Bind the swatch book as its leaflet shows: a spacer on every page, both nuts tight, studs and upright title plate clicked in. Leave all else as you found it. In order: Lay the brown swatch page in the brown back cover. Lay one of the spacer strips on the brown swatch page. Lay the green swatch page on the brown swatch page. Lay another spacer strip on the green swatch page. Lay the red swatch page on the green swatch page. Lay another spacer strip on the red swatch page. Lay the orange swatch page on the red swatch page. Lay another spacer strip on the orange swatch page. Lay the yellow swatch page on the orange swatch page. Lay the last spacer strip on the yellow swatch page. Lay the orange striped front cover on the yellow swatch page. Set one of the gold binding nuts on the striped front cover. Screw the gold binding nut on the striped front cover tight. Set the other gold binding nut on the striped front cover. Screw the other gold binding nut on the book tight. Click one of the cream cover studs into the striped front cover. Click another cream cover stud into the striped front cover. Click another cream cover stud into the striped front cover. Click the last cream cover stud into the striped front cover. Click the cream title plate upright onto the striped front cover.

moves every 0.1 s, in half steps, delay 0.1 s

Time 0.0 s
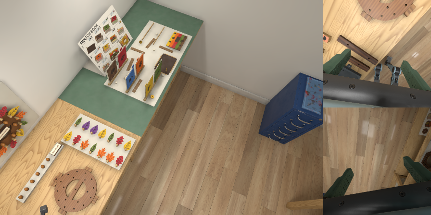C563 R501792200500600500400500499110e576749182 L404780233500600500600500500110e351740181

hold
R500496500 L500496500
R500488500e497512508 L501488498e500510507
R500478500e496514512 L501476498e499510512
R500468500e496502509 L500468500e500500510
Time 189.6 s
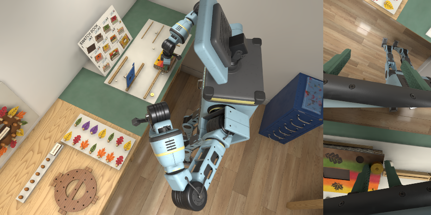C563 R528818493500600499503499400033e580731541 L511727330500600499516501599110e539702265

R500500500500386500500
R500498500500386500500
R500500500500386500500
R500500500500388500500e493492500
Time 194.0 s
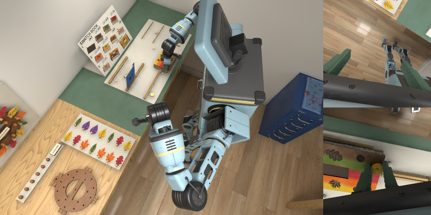C563 R528818493500600500490500400024e580731540 L511727330500600499516501599110e539702265

R500500500500614500500
R499500502500616500500
R499500502500616500500
R500500503500618500500e504502501
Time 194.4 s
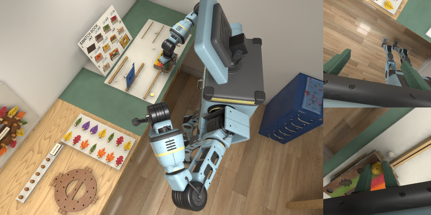C563 R528818493500600499420500440025e581733540 L511727330500600499516501599110e539702265

R502500501500616500500
R500500500500612500500
R501500498502594501500
R500500500502570501500
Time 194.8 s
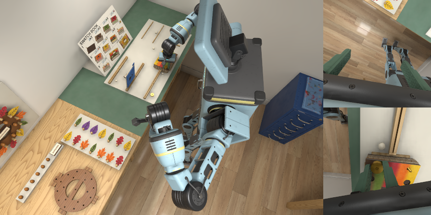C563 R528818493500600500402500518026e582734540 L511727330500600499516501599110e539702265

R500500500500540500500
hold
hold
hold
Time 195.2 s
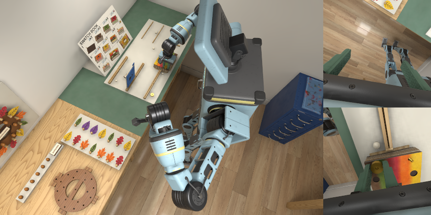C563 R528818493500600500409500541025e582735540 L511727330500600499516501599110e539702265

R500500500500500500510
R500500500500500500508
hold
hold
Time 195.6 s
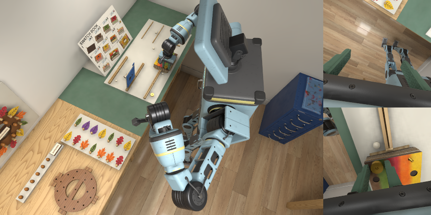C563 R528818493500600500409500541033e582735540 L511727330500600499516501599110e539702265

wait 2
R498478496500492500507
R496462489500478500500
R491470478500452500500e483488500
R489492469500428500500e469498494
